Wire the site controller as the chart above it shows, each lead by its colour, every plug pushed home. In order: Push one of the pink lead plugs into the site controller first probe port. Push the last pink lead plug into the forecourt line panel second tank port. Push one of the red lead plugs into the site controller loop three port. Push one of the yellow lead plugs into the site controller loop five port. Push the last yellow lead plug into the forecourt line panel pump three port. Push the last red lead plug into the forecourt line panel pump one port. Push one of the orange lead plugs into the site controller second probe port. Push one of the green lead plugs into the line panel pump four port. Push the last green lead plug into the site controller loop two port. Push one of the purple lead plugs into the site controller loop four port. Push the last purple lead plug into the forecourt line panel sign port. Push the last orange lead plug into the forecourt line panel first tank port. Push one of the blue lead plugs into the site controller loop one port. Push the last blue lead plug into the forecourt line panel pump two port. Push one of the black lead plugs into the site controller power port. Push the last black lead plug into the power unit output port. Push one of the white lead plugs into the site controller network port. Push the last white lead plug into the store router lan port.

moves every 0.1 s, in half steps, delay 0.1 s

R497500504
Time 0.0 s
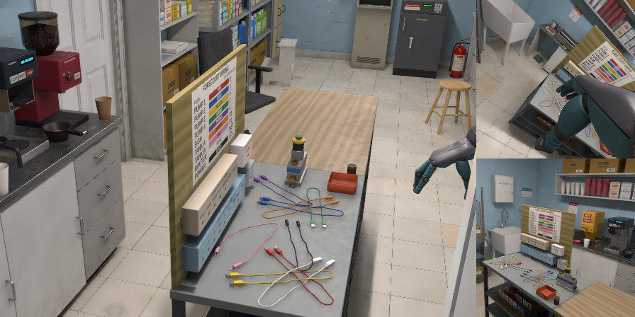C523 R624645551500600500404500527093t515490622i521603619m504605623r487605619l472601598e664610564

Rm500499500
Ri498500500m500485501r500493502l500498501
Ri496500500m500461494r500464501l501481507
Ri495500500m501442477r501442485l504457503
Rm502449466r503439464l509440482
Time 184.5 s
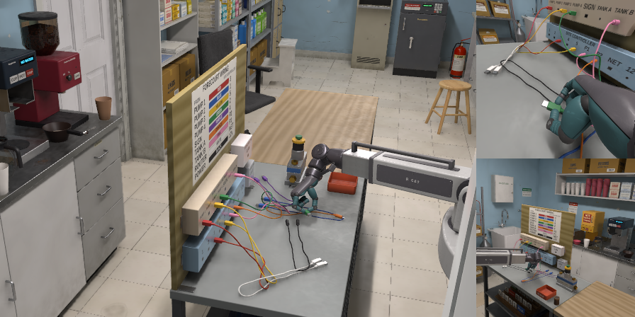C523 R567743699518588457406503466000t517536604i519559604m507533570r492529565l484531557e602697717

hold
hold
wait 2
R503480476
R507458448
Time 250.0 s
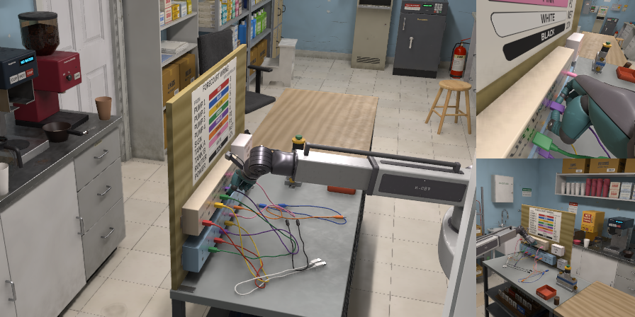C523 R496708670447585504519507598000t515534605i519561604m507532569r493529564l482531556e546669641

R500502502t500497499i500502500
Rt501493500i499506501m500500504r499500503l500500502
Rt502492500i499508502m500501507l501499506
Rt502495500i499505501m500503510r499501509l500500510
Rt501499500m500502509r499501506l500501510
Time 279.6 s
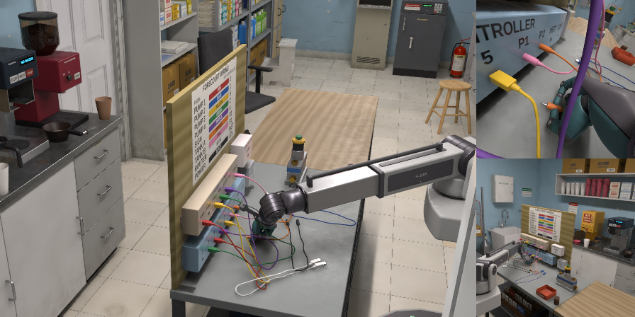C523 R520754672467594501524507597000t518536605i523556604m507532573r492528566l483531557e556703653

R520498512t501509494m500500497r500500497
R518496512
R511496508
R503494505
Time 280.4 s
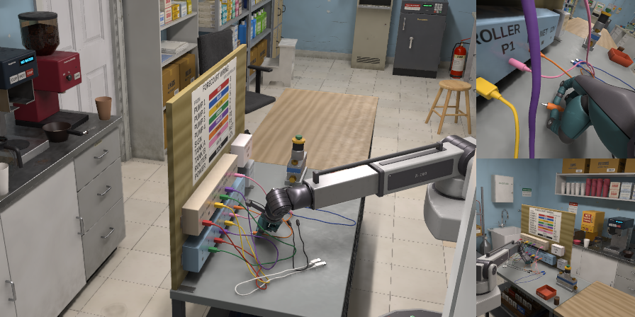C523 R523750674467594501524507597000t517536605i523556604m507532570r492528565l483531557e560700655

R500462502
R500460502t502509493i498491494r500501498
R500474502
hold
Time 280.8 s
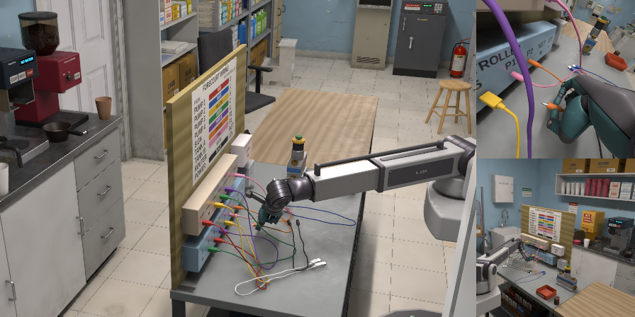C523 R524743674467594501524507597000t518537605i519557603m507532570r492529564l483531557e560693655

hold
hold
R506472509
R517444518500502500500
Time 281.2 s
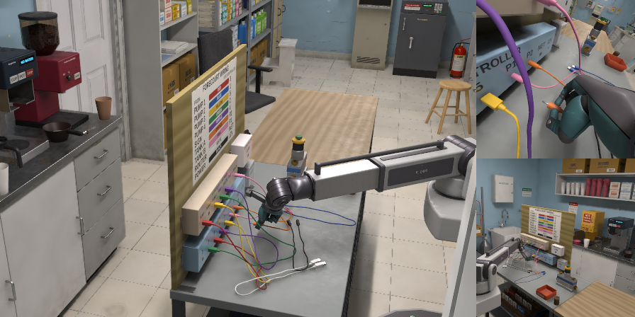C523 R524740675467594501524507597000t519536604i519557603m507532570r492529564l483531557e561691656

R541432511501504504500
R564430497501508506500t501511493i502489493m500501500
R576430487500510508500t501510494i502490494
R566432485502512509500t501512493i502489493
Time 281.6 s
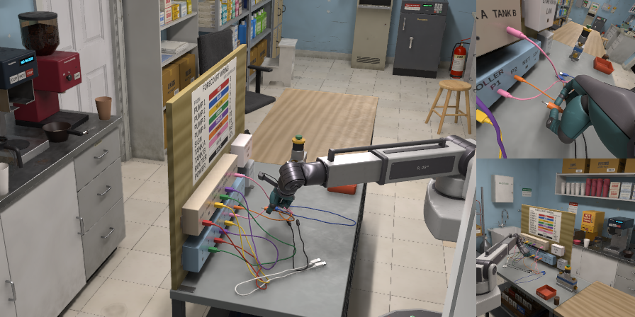C523 R537724674462593503528508596000t519536605i521557603m507533570r492529564l483531557e574679655

R515432497503512507500t502514491i502487491
R459432512501512506500t502516490i503485490
R422444522501512506500t502517488i504484488
R406460527502510509500t502519486i504483487
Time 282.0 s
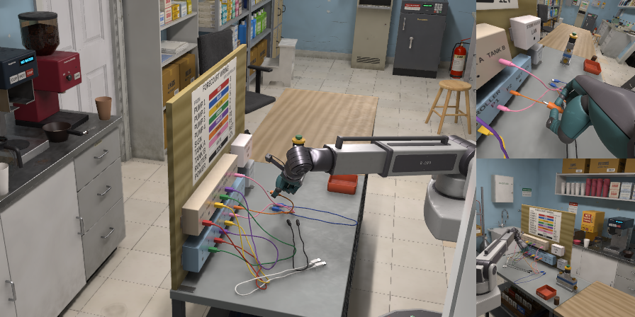C523 R532710676458590508537508593000t518537605i519556603m507533570r492529564l483531557e568667655

R404484527502510509500
R413502525502510509500
R428510520503506507500
R447510518
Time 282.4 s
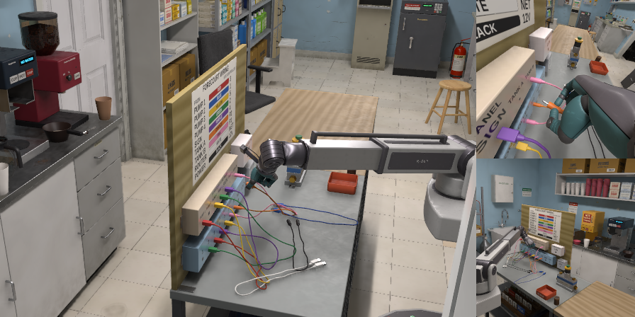C523 R512709681454588513542509590000t519537605i519556603m507533570r492529564l483531557e550667657

R469508510
R489502506t501515490i503487491l501500500
R497500504t501510493i502491494m500499499r500500498l501500499
Rt500509494i501492495
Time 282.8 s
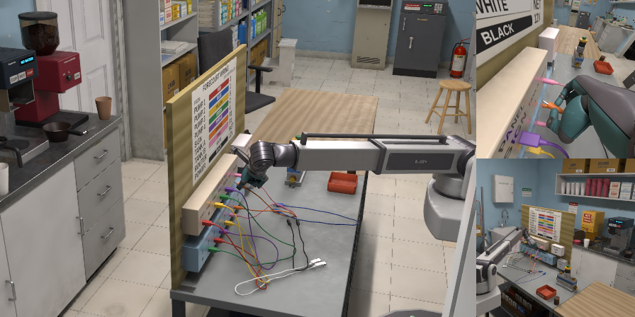C523 R508710682454588513542509590000t519537605i519556603m507533570r492529564l483531556e546668657

R500500502500502500500i502492495
Rr499500499l500500501
hold
hold
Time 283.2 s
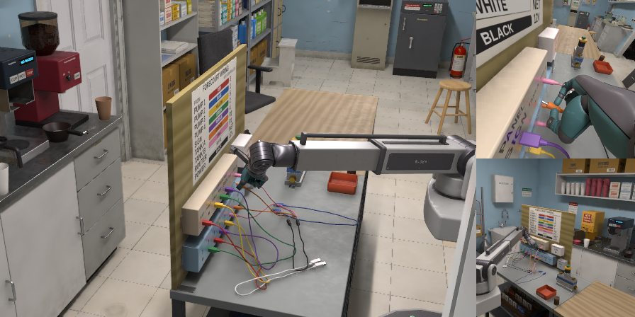C523 R508710682454588514543509590000t518537605i522556603m507532569r492529563l483531556e546668657

hold
hold
hold
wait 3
R497496504496498489500
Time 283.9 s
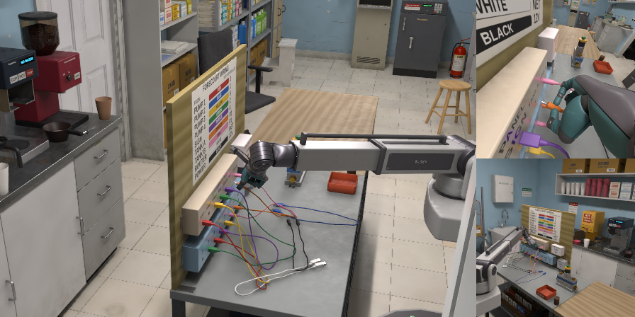C523 R508710682454588514543509590000t518537605i522556603m507532569r492529563l483531556e546668657

R497494505492496480500
R495494505493496476500
R495494503493496474500
R495494505493496474500
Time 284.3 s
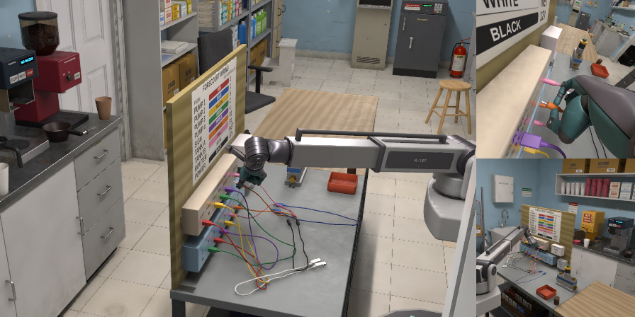C523 R508709682467594508542507591000t518537605i522556603m507532569r492529563l483531556e539664660

R497496505492498478500
R495496505495500487500
R493498505
R491500504
